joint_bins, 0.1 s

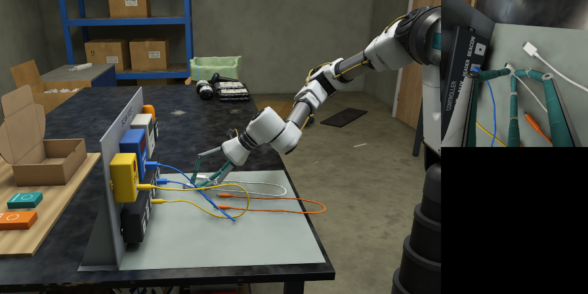R joints 48 53 -84 117 5 -67 -93, 624 -211 12, 71 -5 -70, -70 5 -71, 9, tips 0 -18 199, 6 3 199, -8 2 200. Torso joints 349. Camera 453 831 541, 9 -93 -36, -100 -9 -2

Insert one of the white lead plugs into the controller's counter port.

130 129 129 132 131 125 127 9 128 128 128 128 128 128 128 128 128 128
